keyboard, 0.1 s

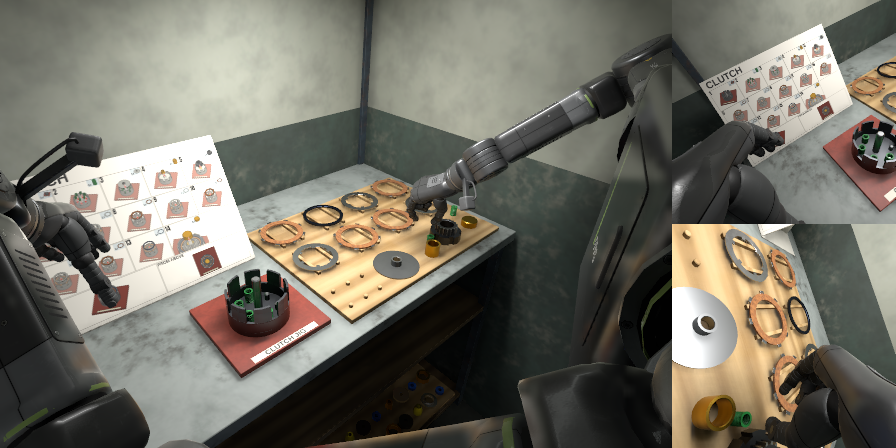R 225 518 874, 11 94 32, -95 0 32, 15, tips 15 26 124, 15 69 125, 6 43 74, -10 40 66, -21 39 60. L -289 335 423, 29 94 17, 52 0 -86, 96, tips 15 12 123, 21 -106 124, 4 -106 125, -13 -107 122, -28 -104 102. Base. Camera 1349, 1 52 85, 100 -2 0

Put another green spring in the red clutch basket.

R> d5 s3
